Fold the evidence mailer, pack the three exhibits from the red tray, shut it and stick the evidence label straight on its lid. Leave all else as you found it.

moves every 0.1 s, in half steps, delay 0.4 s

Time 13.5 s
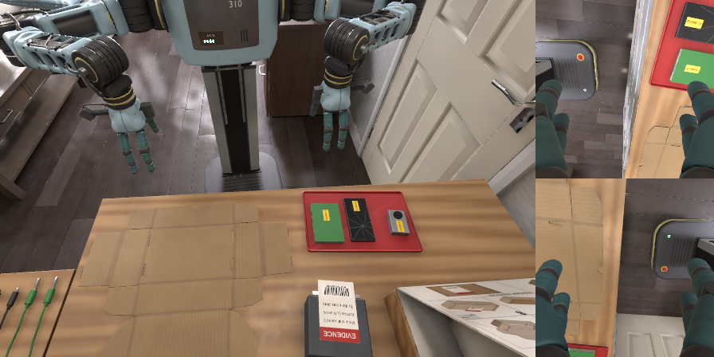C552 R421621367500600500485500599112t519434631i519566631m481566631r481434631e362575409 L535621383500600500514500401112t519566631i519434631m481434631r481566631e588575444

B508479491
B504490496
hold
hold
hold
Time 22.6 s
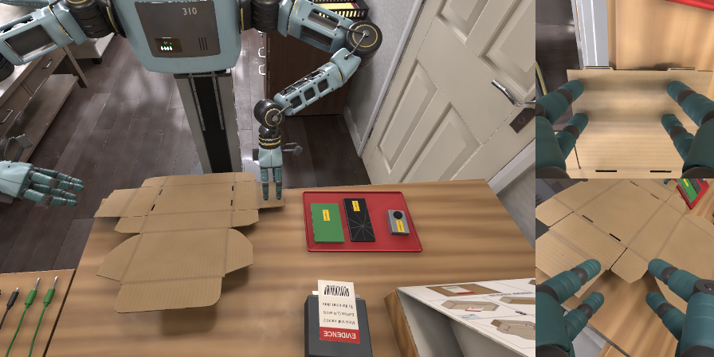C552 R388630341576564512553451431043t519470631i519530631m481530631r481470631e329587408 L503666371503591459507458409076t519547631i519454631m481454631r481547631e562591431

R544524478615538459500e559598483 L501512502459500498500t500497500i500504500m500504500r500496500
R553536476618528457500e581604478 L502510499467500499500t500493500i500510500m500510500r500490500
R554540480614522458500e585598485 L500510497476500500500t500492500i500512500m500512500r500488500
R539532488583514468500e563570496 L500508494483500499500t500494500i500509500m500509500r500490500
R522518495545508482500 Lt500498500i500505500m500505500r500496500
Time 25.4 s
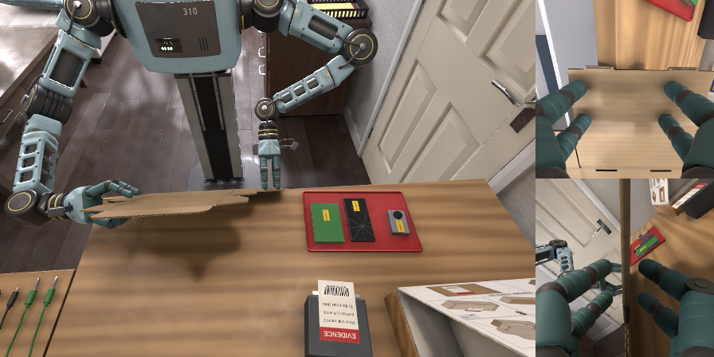C552 R423632336600500507505566425022t519482631i519520631m481520631r481480631e351619405 L503667373504562421504421439070t519544631i519457631m481457631r481543631e564598440

Rt500505500i500495500m500495500r500505500
Rt500505500i500495500m500495500r500505500
Rt500505500i500495500m500495500r500505500
R499500498498500501500t500504500i500495500m500495500r500505500 L501506492501498502500
R500502497490500501500t500500499i500499500m500499500r500505500 L501504489511498501500
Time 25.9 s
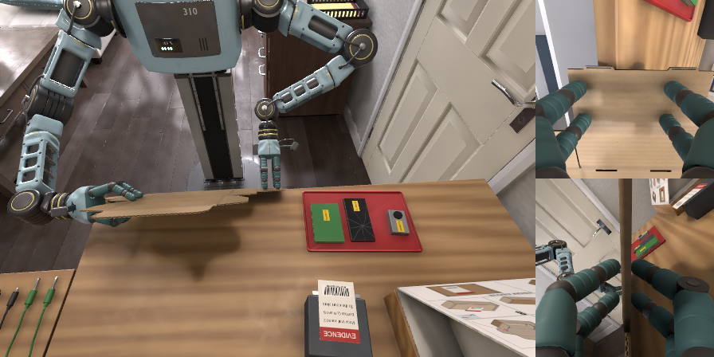C552 R424632336600500507505566425007t519489631i519513631m481513631r481487631e351619405 L503667373504562421504421439070t519544631i519457631m481457631r481544631e564598440

R500506494482500500500t500505498i500493497m500493497r500505498 L502504487523498502500
R501510492475500498500t500513494i500481490m500482491r500516491 L503502485534500503500e500476479
R501514492471500496500t500519489i500471481m500472482r500526482 L504504483542500503500
R500518494468500496500t500519488i500469479m500472481r500529480 L503504482548500504500
R500522497466500497500i500469479m500473482 L503506482551498504500
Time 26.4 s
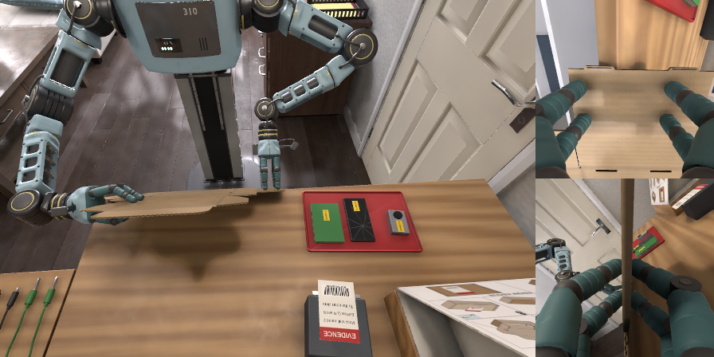C552 R424633335600501506504564423001t519493631i519510632m481509632r481493632e351619405 L503667373505564424505423436071t519544631i519457631m481458631r481545631e564598439

R500524500466500497500t500518490i500470481 L503508482551498504500
R500528503466498497500i500470480m500474483r500528481 L503512482551498504500
R502532506468498496500 L503514482551498504500
R502534509469498498500 L503516482552498506500
R503536513469500498500 L504518483552498506500
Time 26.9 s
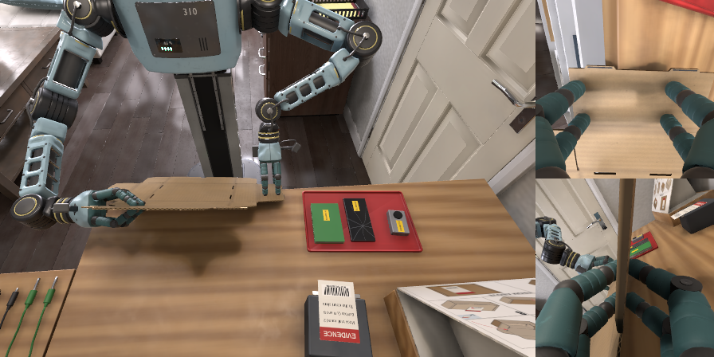C552 R424636334600500506506543410000t519496630i519509631m481506630r481493631e354621404 L503666372503586450506449414073t518545631i519456631m481456631r481545630e563592434

R503534519463500497500 L504520483551498504500
R502532530455500496500e488516526 L504522489545498504500
R502528543444498496500e480518532 L503522492537498503500
R501524560425488495500 L503522495524498503500
R501520572408478497500
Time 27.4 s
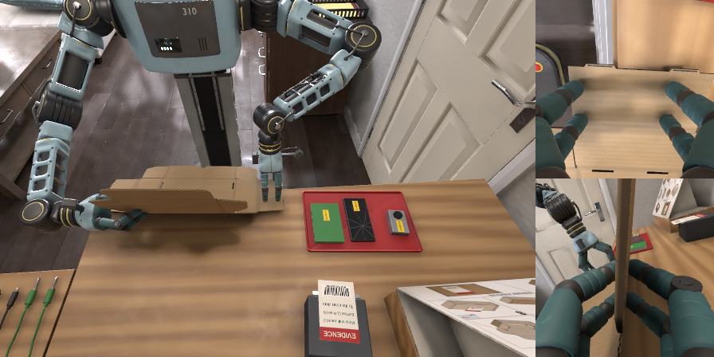C552 R423642336600500507506524403000t519496630i519508631m481506630r481493630e356623405 L503666370501598479506479402074t518545630i519454630m481454630r481544630e561590426

R499528579396464505500
R499540579391454514500
R499558569390450525500
R498570559392454534500e465486511
R498574544402462536500
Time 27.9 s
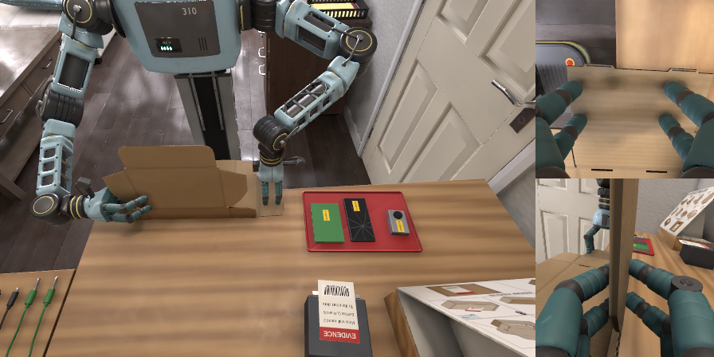C552 R423646347599502513513475404000t519496630i519509631m481506630r481493630e353626411 L503667369500600499506499400074t518544631i519454630m481453630r481544631e556590419

R497560534414470534500t500520488i500472482m500473482
R499556527431480533500 L504520499
R500556521447486530500
R501550517465490524500 L504518499
R502544514484492519500
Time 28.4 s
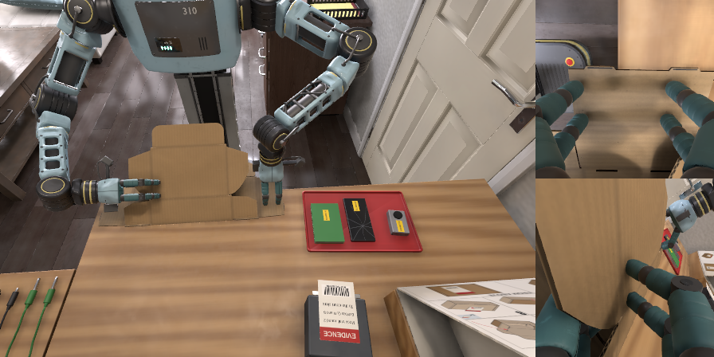C552 R422655361589536528545423455000t519494631i519507630m481509630r481495630e347625415 L503667369500600500508500400074t519545631i519454630m481454630r481545631e556590419

R503540513497494515500
R503538510502494514500
R503538510503494516500
R502538509503494516500
R502538509
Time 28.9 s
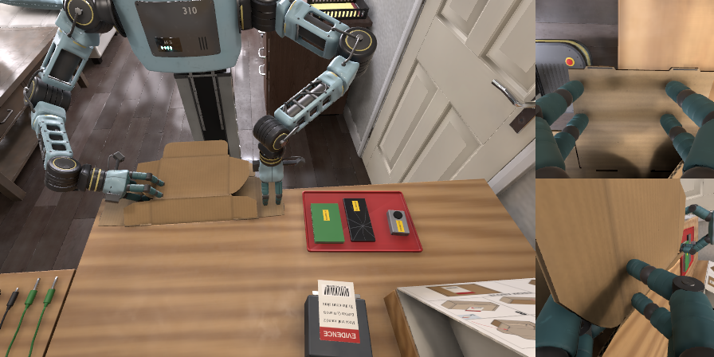C552 R422660363582555515557419487000t519494631i519509630m481514629r481498629e340623420 L503667369500600500508500400074t519545631i519454630m481455630r481545631e556590419

R502538509505496515500
R502538509504496517500
R502538509504496517500
R502538509504494517500
R502540509504494517500
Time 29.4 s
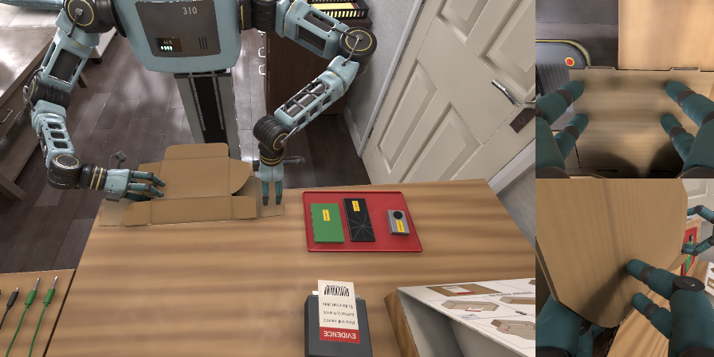C552 R422661363581556513558419492000t519494631i519509630m481514628r481498629e339623421 L503667369500600500508500400074t519545631i519455630m481455630r481545631e556590419

hold
hold
R504536507
hold
hold
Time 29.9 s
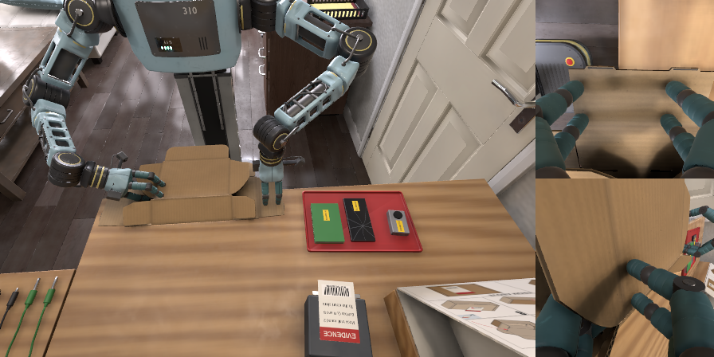C552 R422662364580558511559419496000t519494631i519509630m481514628r481498629e339622422 L503667369500600500508500400074t519545631i519455630m481455630r481545631e556590419

hold
hold
R503530503512496514500
hold
hold
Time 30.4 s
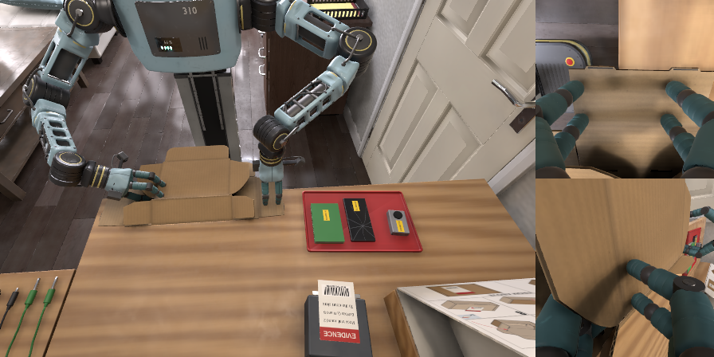C552 R422662364580559511559420496000t519494631i519509630m481514628r481498629e339623422 L503667369500600500508500400074t519545631i519455630m481455630r481545631e556590419

hold
hold
hold
hold
R503532503506498516500
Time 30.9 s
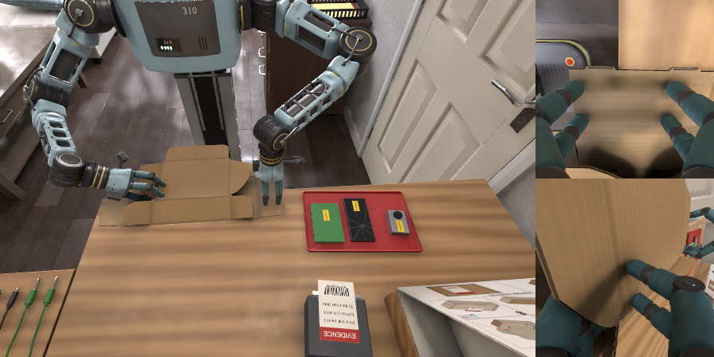C552 R422662364580559511559420496000t519494631i519509630m481514628r481498629e339623422 L503667369500600500508500400074t519545631i519455630m481455630r481545631e556590419

R503534503501498517500
hold
R503532503
hold
hold
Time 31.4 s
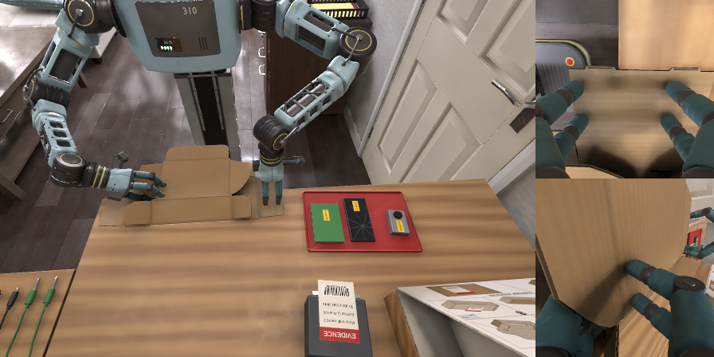C552 R422663364580560510560420496000t519494631i519509630m481513628r481498629e338623422 L503667369500600500508500400074t519546631i519455630m481455630r481545631e556590419

hold
hold
hold
hold
hold
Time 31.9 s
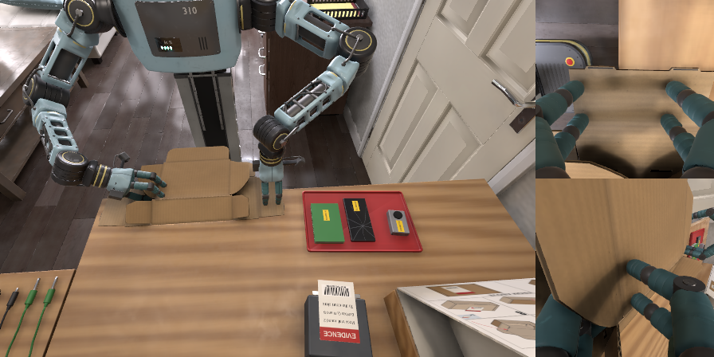C552 R422663365579560510561420498000t519494631i519509630m481513628r481498629e338622423 L503667369500600500508500400074t519546631i519455630m481455630r481545631e556590419

hold
hold
R502524499505498515500
R502526499500498516500
hold
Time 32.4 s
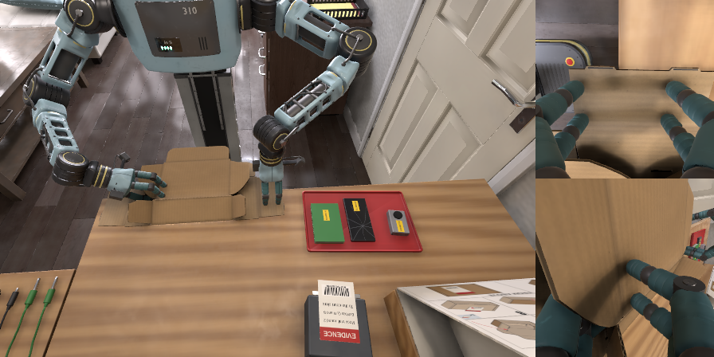C552 R422664365579560510561421497000t519493631i519509630m481513628r481497630e338623423 L503667369500600500508500400074t519546631i519455630m481455630r481545631e556590419

hold
hold
hold
hold
hold
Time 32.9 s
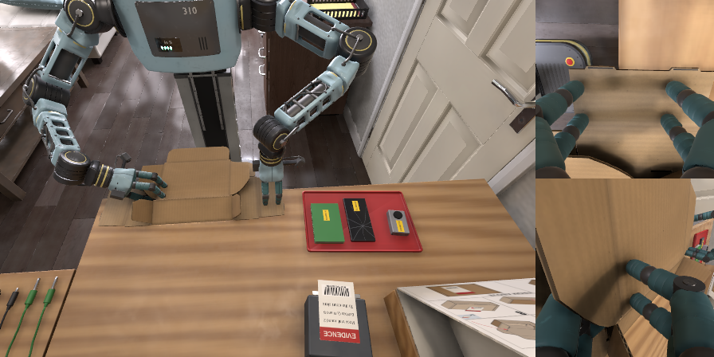C552 R422665365578562509562421499000t519493632i519509630m481512628r481496630e338623423 L503667369500600500508500400074t519546631i519455630m481455630r481545631e556590419

R501500489539502503500
R500480482574504492500
R501468473598508485500
R501462467600512485500
R501460465599516487500
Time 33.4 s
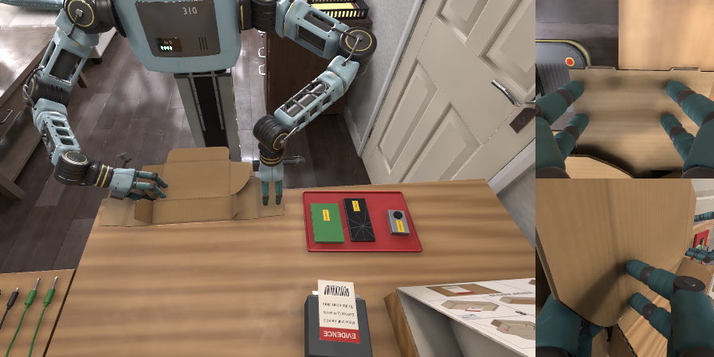C552 R422665365578562509562421499000t519493632i519509630m481512628r481496630e338623423 L503667369500600500508500400074t519546631i519455630m481455630r481545631e556590419

R501462465600518488500
R502468462601522492500
R501474457602524497500e544494462
R501478457604526498500e535494470
R501480455602528500500
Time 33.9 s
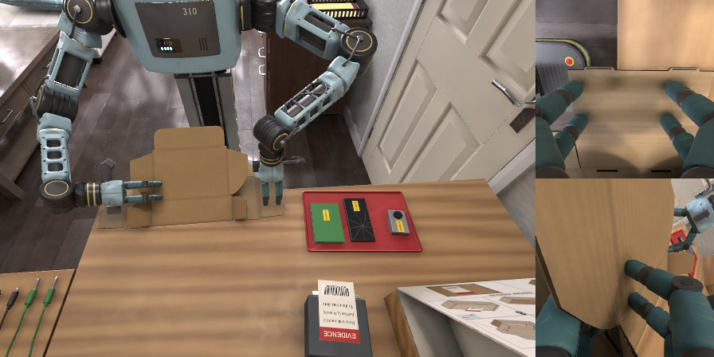C552 R422657361587535535549431447000t519493631i519507629m481509629r481496630e348625413 L503667369500600500508500400074t519545631i519454630m481454630r481545631e556590419

R501486455599528502500
R501490455589528506500
R499494459566530507500
R500494463538534507500
R500494469512532505500
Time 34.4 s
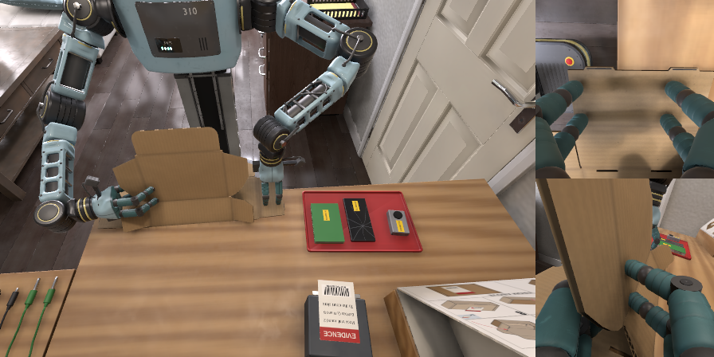C552 R423650353594504533534483407000t519494631i519506630m481510630r481496630e357624406 L503667369500600500508500400074t519545631i519454630m481454630r481545631e556590419

R499496474495528504500
R497500484493518504500
R497504490t499519489i500472482m500469481r500525483
hold
hold
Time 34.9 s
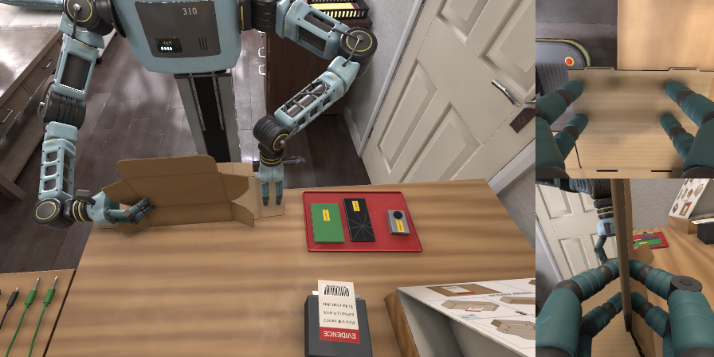C552 R424647345599498513514515402000t519494631i519507630m481509630r481496630e356626408 L503667369500600500508500400074t519545631i519454630m481454630r481545631e556590419

R496506498501502502500
hold
hold
hold
R502500499500500500500i500471481m500469479
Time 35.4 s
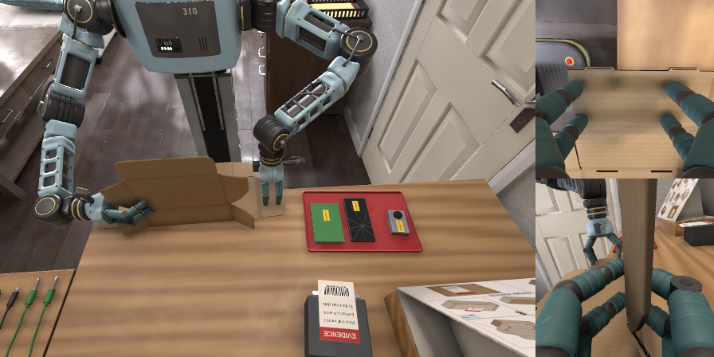C552 R424646343600499508508512401000t519495630i519507630m481509631r481496630e354626410 L503667369500600500508500400074t519545631i519454630m481454630r481545631e556590419

hold
hold
hold
R503500500500500500500t500518490r500525483
hold
hold
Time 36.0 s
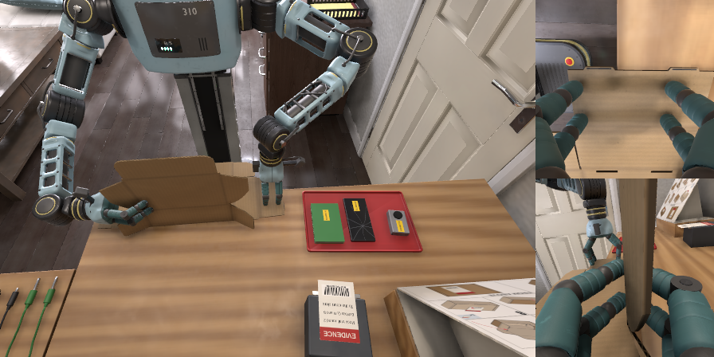C552 R424646343600499507508511401000t519495630i519507630m481509631r481496630e354627411 L503667369500600500508500400074t519545631i519454630m481454630r481545631e556590419

hold
Rt500513494i500479488m500476486r500518489
Rt500504498i500493497m500493497r500506497
Rt500499500i500501500m500501500r500499500
Rt500497500i500503500m500503500r500497500
Rt500494500i500505500m500505500r500494500
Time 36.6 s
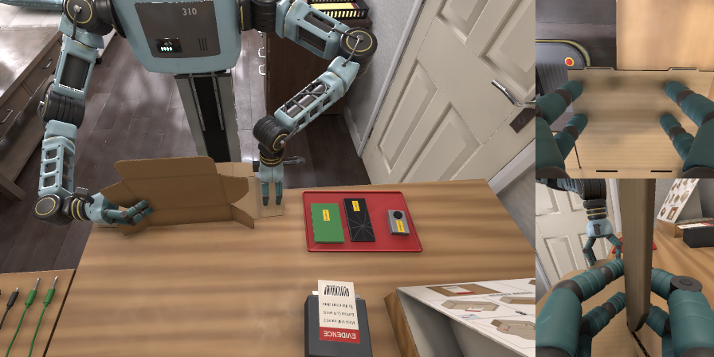C552 R424646343600499508508511401000t519495630i519507630m481509630r481496630e354627411 L503667369500600499508500400074t519544631i519454630m481454630r481545631e556590419

Rt500482499i500518499m500517499r500480500
Rt500482500i500515500m500518500r500482501
Rt500488500i500511500m500510500
Rm500502500
hold
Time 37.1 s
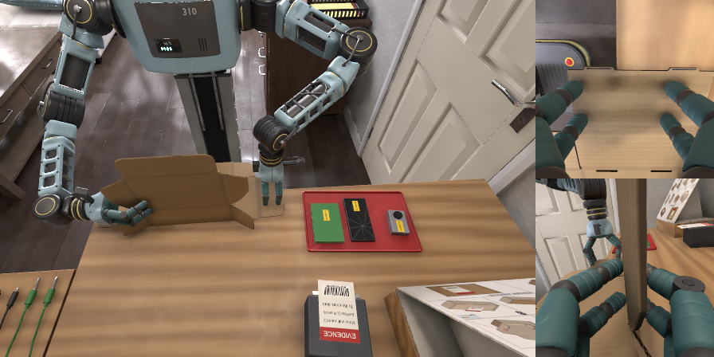C552 R424646343600499507508511401003t519491631i519511631m481512631r481493630e354627411 L503667369500600499508500400074t519544631i519454630m481454630r481545631e556590419

R499502498
R489504499501500502500
R471506496503502503500
R438506495
R405504494
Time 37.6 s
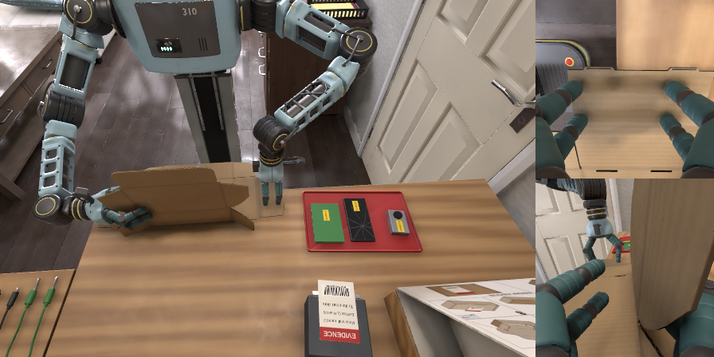C552 R424646343600499508508511401034t519475631i519525631m481526631r481475631e354627411 L503667369500600499508500400074t519544631i519454630m481454630r481545631e556590419

R377502495498500507500
R370498498490500519500
R392494516470502552500e406448538
R425490535452504583500e374424571
R451492550439508604500
